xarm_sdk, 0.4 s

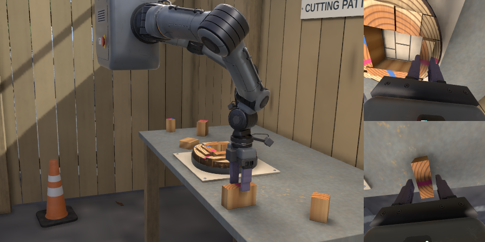R 250 -420 74, 0 0 -100, 2 -100 0, 57. L 480 -40 93, 0 1 -100, 100 -3 0, 24. Base. Camera -337 -1415 520, 36 91 -21, 93 -36 1
right.set_servo_cartesian([250.2, -420.5, 73.6, 179.9, 0.3, 1.2])
right.set_gripper_position(512)
left.set_servo_cartesian([480.3, -40.1, 93.2, 180.0, -0.3, 88.2])
left.set_gripper_position(213)
base.move(0.0, 0.0, 0.0)

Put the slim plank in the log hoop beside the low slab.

right.set_servo_cartesian([250.8, -419.9, 71.3, 180.0, 0.2, 1.2])
left.set_servo_cartesian([483.3, -41.1, 70.4, 179.9, -0.2, 88.2])
left.set_gripper_position(141)
